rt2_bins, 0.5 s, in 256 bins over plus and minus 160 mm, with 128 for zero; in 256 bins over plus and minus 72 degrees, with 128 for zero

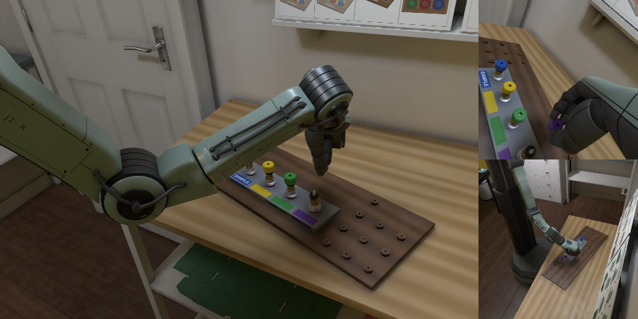R 676 -89 924, 0 0 -100, 77 64 0, 19, tips 19 37 148, 31 74 150, 8 75 149, -13 52 67. Base. Camera 142 -632 1473, 43 70 -57, 80 -58 -12

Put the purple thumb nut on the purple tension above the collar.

0 105 117 128 128 128 192 246 128 128 128 128 128 128 128 128 128 128 128 128 128 128 128
